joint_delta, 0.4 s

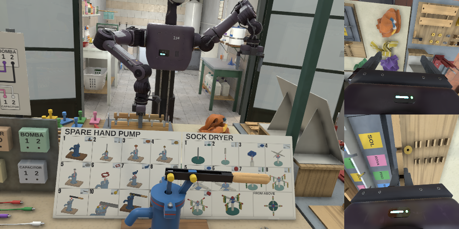R joints 91 31 -116 91 -64 1 -121, 490 -154 99, 0 0 -100, 100 1 0, 12. L joints -2 136 6 108 -75 44 118, 400 408 421, 0 0 -100, 0 100 0, 110. Torso joints 830. Base. Camera 1864 -144 664, -94 10 -34, 8 99 8

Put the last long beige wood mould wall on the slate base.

R481540488565517456518488 L498500500499501499500500 B500500500
